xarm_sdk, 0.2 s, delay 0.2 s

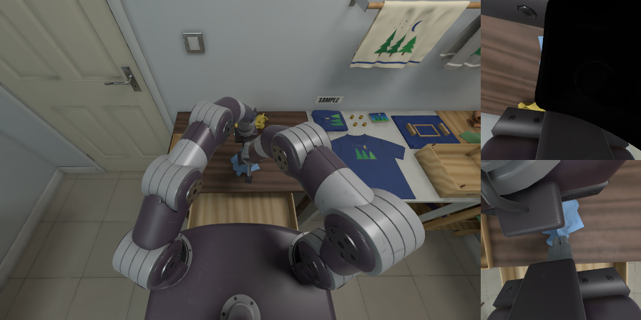R 465 -32 916, 43 4 -90, 10 -99 0, 3. L 542 -22 911, 5 0 -100, -11 99 -1, 2. Base. Head 0 57. Camera 12 -1 1628, 54 0 -84, 0 -100 0
right.set_servo_cartesian([465.0, -32.2, 915.7, 179.8, -25.6, 6.1])
right.set_gripper_position(24)
left.set_servo_cartesian([542.0, -22.4, 910.9, -179.5, 2.7, -173.6])
left.set_gripper_position(18)
base.move(0.0, 0.0, 0.0)
head.move(0.1, 57.3)

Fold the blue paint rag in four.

right.set_servo_cartesian([443.8, -16.5, 925.4, 180.0, -25.2, 18.0])
right.set_gripper_position(49)
left.set_servo_cartesian([514.0, 8.6, 920.7, -179.5, 2.2, -161.5])
left.set_gripper_position(0)
base.move(-0.1, 0.0, 0.0)
